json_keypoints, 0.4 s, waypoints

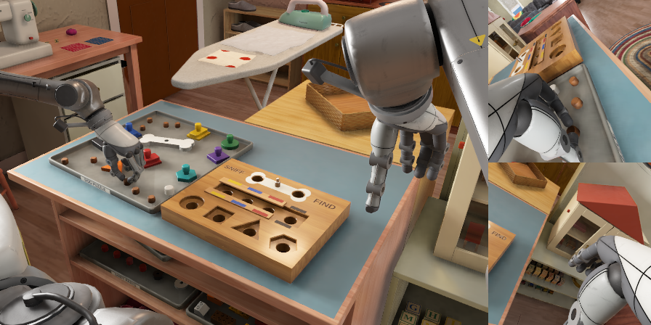R 529 -321 292, 0 0 -100, 100 0 0, 104, tips 9 -10 133, 25 112 135, 7 113 135, -11 113 131. L 481 329 19, 2 -5 -100, -35 93 -5, 2, tips 17 -37 122, 19 -64 124, 7 -47 80, -11 -44 71. Camera 33 -536 611, 61 61 -50, 71 -70 1
{"right": {"points": [528.9, -320.5, 411.6, 466.8, -320.7, 291.7, 590.5, -320.7, 291.4], "thumb": [8.8, -10.0, 133.1], "index": [24.9, 112.2, 134.9], "middle": [6.5, 112.7, 135.3], "ring": [-11.4, 113.1, 131.3]}, "left": {"points": [479.0, 334.7, 138.4, 477.1, 339.4, 18.0, 484.9, 318.6, 19.1], "thumb": [17.4, -36.9, 122.3], "index": [18.5, -64.0, 124.0], "middle": [7.0, -46.8, 79.7], "ring": [-10.8, -43.6, 71.3]}}

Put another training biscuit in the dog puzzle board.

{"right": {"points": [529.1, -320.6, 411.4, 467.1, -320.8, 291.5, 590.8, -320.7, 291.3]}, "left": {"points": [479.0, 334.6, 140.6, 477.4, 338.2, 20.2, 484.5, 319.3, 21.3], "thumb": [17.4, -40.9, 121.3], "index": [18.5, -61.0, 122.2], "middle": [7.1, -46.9, 74.1], "ring": [-10.8, -43.7, 66.0]}}
